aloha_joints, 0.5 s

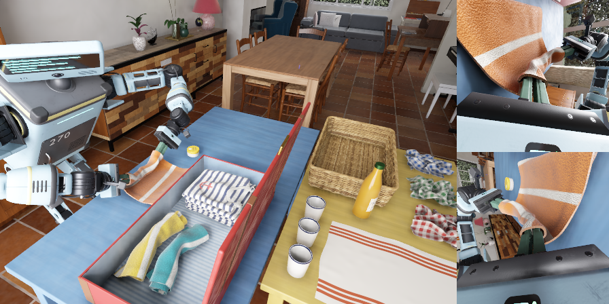R joints 136 49 -117 111 153 -30 173, 488 -72 69, -1 86 -51, 38 -47 -80, 4. L joints 135 53 -115 111 150 -34 172, 487 98 70, -1 -86 -51, -39 -47 79, 5. Torso joints 289. Base. Camera 1163 -676 740, -35 77 -54, 90 43 4
[2.353, 0.933, -2.007, 1.938, 2.625, -0.591, 3.009, 0.05, 2.379, 0.855, -2.046, 1.935, 2.669, -0.524, 3.014, 0.04, 0.289, 0.000, 0.000, 0.000]

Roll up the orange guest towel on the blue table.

[2.466, 0.887, -2.219, 2.027, 2.589, -0.464, 3.030, 0.00, 2.490, 0.795, -2.252, 2.022, 2.667, -0.398, 3.021, 0.00, 0.289, 0.000, 0.000, 0.000]
